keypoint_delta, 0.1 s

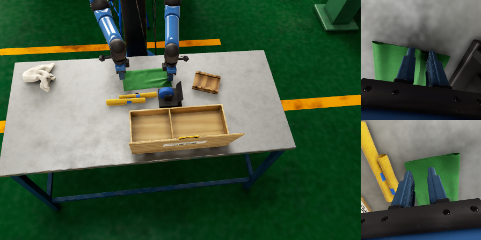R -214 1355 1005, 0 100 0, -18 0 98, 26. L 48 1429 1062, 0 100 0, 18 0 -98, 23. Base. Camera 2312, 7 88 48, 100 -8 0

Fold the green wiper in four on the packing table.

R500500500 L501505501499501499499501499 B500500500
